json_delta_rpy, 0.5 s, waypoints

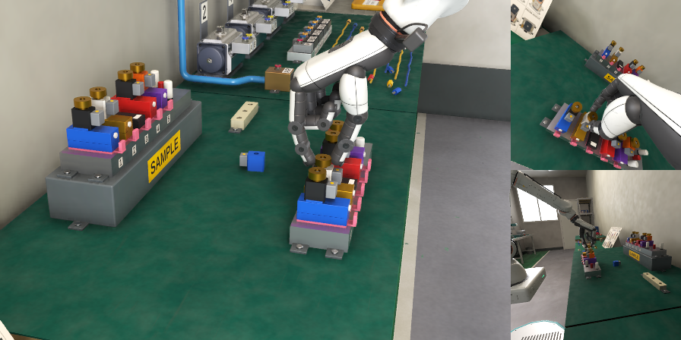R 502 224 119, 0 2 -100, 100 2 0, 8, tips 15 46 177, 27 87 179, 9 63 100, -14 58 88, -31 57 79. Base. Camera 350 1157 517, 24 -88 -41, -96 -27 2

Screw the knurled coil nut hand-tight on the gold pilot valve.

{"arm": {"position": {"x": -0.8, "y": -0.1, "z": 0.4}, "rotation": {"roll": -0.7, "pitch": -0.2, "yaw": -0.3}, "grip": 0.10, "thumb": {"thumb_x": 5.7, "thumb_y": -4.6, "thumb_z": -0.3}, "index": {"index_x": -4.5, "index_y": 5.3, "index_z": -0.7}, "middle": {"middle_x": 0.0, "middle_y": -0.1, "middle_z": 0.0}, "ring": {"ring_x": -0.1, "ring_y": 0.1, "ring_z": 0.2}, "little": {"little_x": 0.5, "little_y": 0.5, "little_z": -0.5}}, "base": {"forward": 0.1, "left": 0.0, "turn_left": 0.0}}
